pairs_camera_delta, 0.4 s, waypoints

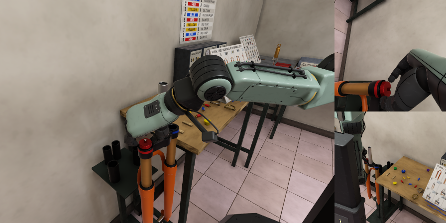R -63 83 505, -13 52 84, -98 8 -20, 23, tips 19 27 148, 19 86 150, 8 53 87, -13 49 79. Base. Camera 622, 3 -88 -48

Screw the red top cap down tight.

position x=+0 y=-1 z=+0 rotation rx=+0.0 ry=-6.0 rz=-2.5 thumb thumb_x=+0 thumb_y=-1 thumb_z=+1 index index_x=+0 index_y=+0 index_z=+0 middle middle_x=-1 middle_y=+0 middle_z=+2 ring ring_x=+0 ring_y=+0 ring_z=+0
